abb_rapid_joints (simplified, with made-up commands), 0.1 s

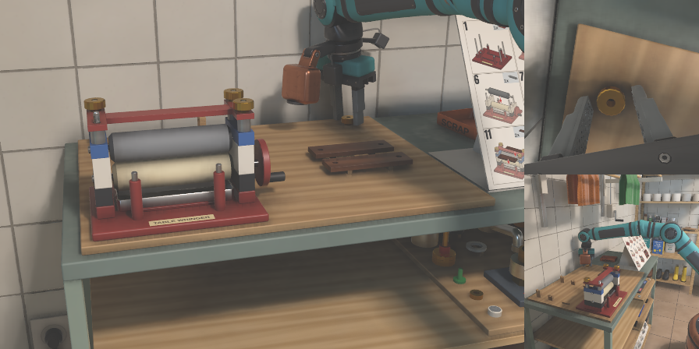R joints -1 40 60 -8 77 -108, 1039 -11 790, 5 -13 -99, -94 -35 0, 42. Camera -106 592 1149, 88 -32 -35, -35 -94 -1
MoveAbsJ [-1.1,39.9,59.9,-7.6,77.4,-108.0], v10, fine, tool0;
g_MoveTo 42.0;

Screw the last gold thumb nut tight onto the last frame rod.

MoveAbsJ [-1.0,39.9,59.9,-7.7,77.6,-107.5], v10, fine, tool0;
g_MoveTo 22.1;
